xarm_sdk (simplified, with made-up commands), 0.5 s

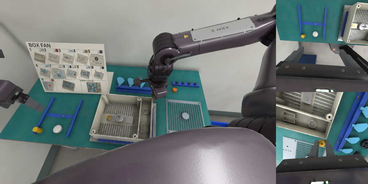R 374 -194 140, 0 -1 -100, 100 -6 0, 19. L 400 286 298, 0 0 -100, -42 -91 0, 110. Base. Camera 121 -22 651, 51 -17 -85, -32 -95 0
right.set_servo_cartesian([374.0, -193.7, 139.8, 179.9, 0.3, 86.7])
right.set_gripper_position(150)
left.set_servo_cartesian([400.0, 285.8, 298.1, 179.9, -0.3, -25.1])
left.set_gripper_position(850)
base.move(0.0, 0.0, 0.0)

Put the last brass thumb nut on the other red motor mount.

right.set_servo_cartesian([341.9, -78.7, 134.4, 180.0, 0.0, 102.2])
right.set_gripper_position(59)
left.set_servo_cartesian([399.9, 286.8, 298.1, 179.8, -0.3, -25.1])
base.move(0.0, -0.1, 0.0)
